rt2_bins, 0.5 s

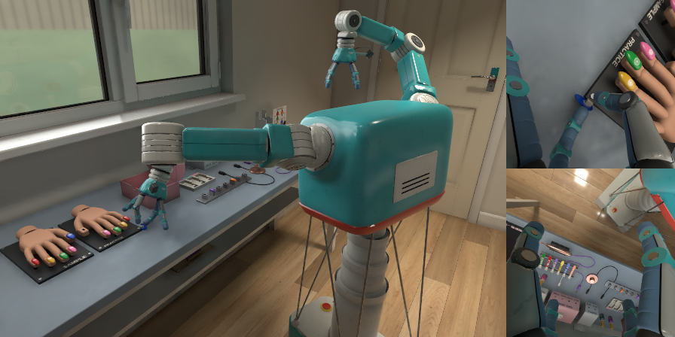R 329 -186 372, 0 0 -100, 0 100 0, 126, tips 0 -73 123, 72 0 123, 0 72 123, -72 0 123. L 367 586 28, -18 52 -84, -27 79 55, 14, tips 0 14 123, 96 0 109, 0 -13 123, -92 0 112. Base. Camera -557 834 560, 76 -53 -37, -57 -82 0

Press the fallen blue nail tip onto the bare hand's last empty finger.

0 128 128 128 128 128 128 0 128 128 128 128 128 128 128 128 128 128 128 128 128 129 130 128 128 128 225 128 128 128 128 128 128 128 127 128 128 128 128 128 128 128
